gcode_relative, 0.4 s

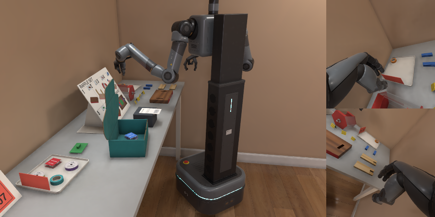R 390 -77 152, 0 1 -100, 77 64 0, 50, tips 17 14 124, 27 80 125, 6 80 124, -13 40 67. L 446 483 185, 23 -16 -96, -97 -1 -23, 26, tips 17 -25 124, 25 -68 125, 6 -68 124, -13 -40 67. Base. Camera -1315 1121 622, 82 -45 -36, -49 -87 -2

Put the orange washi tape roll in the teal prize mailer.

T1 G91 G1 X0.0 Y0.0 Z0.0 A0.0 B0.0 C0.0 S50.4
T2 G91 G1 X110.0 Y-19.1 Z-28.6 A4.8 B-3.3 C-0.1 S26.3
